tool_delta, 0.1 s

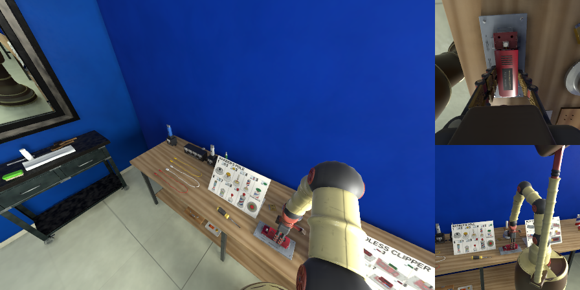R 365 958 393, 0 100 -1, 58 1 81, 49. Base. Camera 1014, 0 59 81, 100 0 0

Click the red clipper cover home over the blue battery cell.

R500500500500500500491 B500500500
